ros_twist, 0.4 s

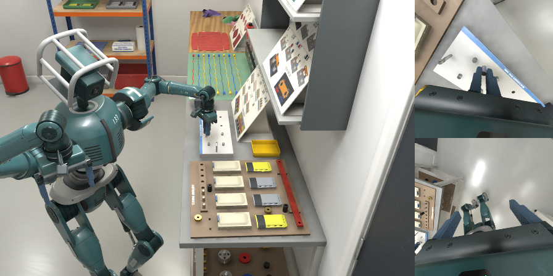R 348 -305 402, 0 1 -100, -30 -95 -1, 110. L 194 539 89, 0 0 -100, -93 38 0, 11. Base. Camera 1092 -704 1094, -48 67 -56, 81 59 1

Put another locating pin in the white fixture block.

right_twist: {linear: {x: 0.000, y: 0.000, z: 0.000}, angular: {x: 0.00, y: 0.00, z: 0.00}}
right_gripper: {position: 0.110}
left_twist: {linear: {x: -0.134, y: 0.202, z: 0.008}, angular: {x: -0.02, y: 0.00, z: 0.12}}
left_gripper: {position: 0.000}
cmd_vel: {linear: {x: 0.000, y: 0.000}, angular: {z: 0.000}}
